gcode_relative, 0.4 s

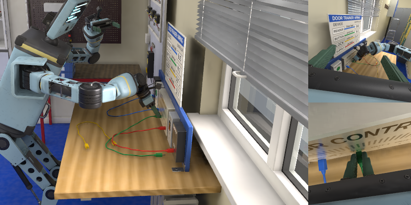R 648 -223 72, 55 0 -84, 2 -100 2, 13. L 400 139 445, 48 -87 -7, -87 -47 -15, 110. Base. Camera 423 -1914 764, 11 93 -35, 99 -11 4

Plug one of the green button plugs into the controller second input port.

T1 G91 G1 X-3.3 Y-0.8 Z0.1 A0.0 B0.0 C0.0 S0.3
